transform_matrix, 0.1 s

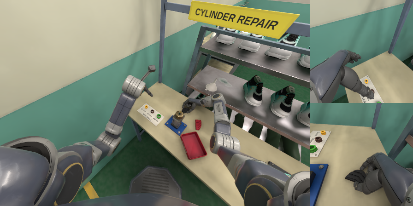R 592 -178 835, -28 42 -87, 83 55 0, 23, tips 15 20 124, 15 74 126, 6 43 73, -10 40 65, -21 39 58. L 539 118 1072, 36 -35 -87, -70 -72 0, 96, tips 15 12 123, 21 -106 124, 4 -106 125, -13 -107 122, -28 -104 102. Base. Camera 109 8 1505, 61 7 -79, 12 -99 0
right matrix: -0.476 0.835 -0.277 0.592 0.722 0.551 0.418 -0.178 0.502 -0.001 -0.865 0.835; gripper: 0.023; thumb: 0.015 0.020 0.124; index: 0.015 0.074 0.126; middle: 0.006 0.043 0.073; ring: -0.010 0.040 0.065; little: -0.021 0.039 0.058
left matrix: 0.621 -0.696 0.362 0.539 -0.604 -0.719 -0.345 0.118 0.500 -0.004 -0.866 1.072; gripper: 0.096; thumb: 0.015 0.012 0.123; index: 0.021 -0.106 0.124; middle: 0.004 -0.106 0.125; ring: -0.013 -0.107 0.122; little: -0.028 -0.104 0.102
base: 0.000 0.000 0.000

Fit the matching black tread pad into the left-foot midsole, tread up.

right matrix: -0.476 0.835 -0.277 0.592 0.722 0.551 0.418 -0.177 0.501 0.000 -0.865 0.852; gripper: 0.021; thumb: 0.015 0.021 0.124; index: 0.015 0.072 0.126; little: -0.021 0.039 0.059
left matrix: 0.621 -0.695 0.362 0.539 -0.604 -0.719 -0.345 0.118 0.500 -0.005 -0.866 1.072
